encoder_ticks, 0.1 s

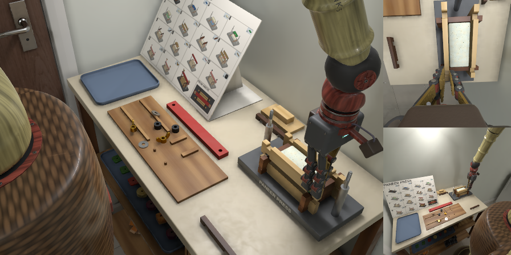R joints 12 33 39 80 1 27 -111, 599 -115 106, 0 0 -100, 99 15 0, 11. Torso joints 404. Camera 140 -510 732, 32 69 -66, 91 -42 0
2181,2419,2495,2963,2055,2358,787,11,404

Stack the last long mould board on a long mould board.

2181,2429,2498,2958,2056,2350,785,7,404
